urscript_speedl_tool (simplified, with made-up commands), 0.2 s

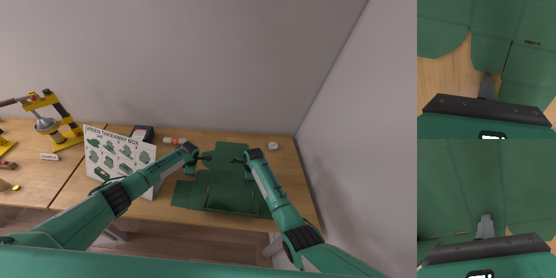R 206 838 466, 1 100 0, 12 0 99, 0. L -88 841 501, 0 100 0, -12 0 -99, 0. Base. Camera 1733, 0 74 67, 100 0 0

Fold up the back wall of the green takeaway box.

right: speedl(in_tool([0.000, 0.000, 0.000, 0.00, 0.00, 0.00]), a=5)
right: rq_move(255)
left: speedl(in_tool([0.020, 0.002, -0.005, 0.00, 0.00, 0.00]), a=5)
left: rq_move(255)
set_base([0.000, 0.000, 0.00])
